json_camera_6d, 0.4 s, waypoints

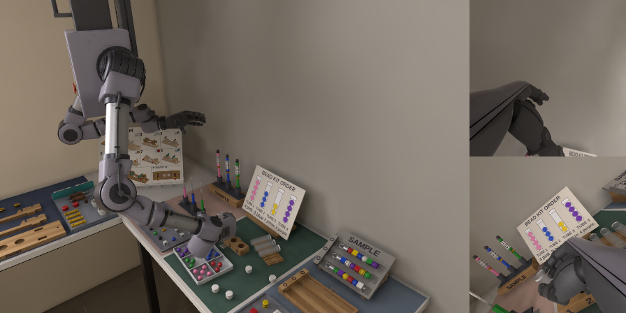R -52 230 1257, -24 -10 96, 97 -9 24, 16, tips 14 30 124, 22 61 126, 5 61 125, -12 43 56, -28 40 51. L -181 -142 1455, 76 43 -49, -64 62 -45, 96, tips 15 12 123, 26 -105 124, 5 -106 125, -16 -106 121, -40 -102 103. Base. Camera 1560, -3 -91 -41
{"right": {"position": [-0.052, 0.230, 1.257], "rotation": [-0.060, -0.991, -0.123, 0.968, -0.088, 0.236], "gripper": 0.016, "thumb": [0.014, 0.030, 0.124], "index": [0.022, 0.061, 0.126], "middle": [0.005, 0.061, 0.125], "ring": [-0.012, 0.043, 0.056], "little": [-0.028, 0.040, 0.051]}, "left": {"position": [-0.181, -0.142, 1.455], "rotation": [-0.110, -0.653, -0.750, -0.640, 0.624, -0.449], "gripper": 0.096, "thumb": [0.015, 0.012, 0.123], "index": [0.026, -0.105, 0.124], "middle": [0.005, -0.106, 0.125], "ring": [-0.016, -0.106, 0.121], "little": [-0.040, -0.102, 0.103]}, "base": [0.000, 0.000, 0.000]}

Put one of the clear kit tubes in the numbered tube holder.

{"right": {"position": [-0.053, 0.240, 1.253], "rotation": [-0.090, -0.972, -0.216, 0.965, -0.139, 0.223], "gripper": 0.002, "thumb": [0.016, 0.044, 0.120], "index": [0.021, 0.054, 0.123], "middle": [0.005, 0.055, 0.123], "ring": [-0.012, 0.042, 0.056], "little": [-0.027, 0.039, 0.051]}, "left": {"position": [-0.181, -0.142, 1.455], "rotation": [-0.110, -0.653, -0.749, -0.640, 0.623, -0.449], "gripper": 0.096, "thumb": [0.015, 0.012, 0.123], "index": [0.026, -0.105, 0.124], "middle": [0.005, -0.106, 0.125], "ring": [-0.016, -0.106, 0.122], "little": [-0.040, -0.102, 0.103]}, "base": [0.000, 0.000, 0.001]}
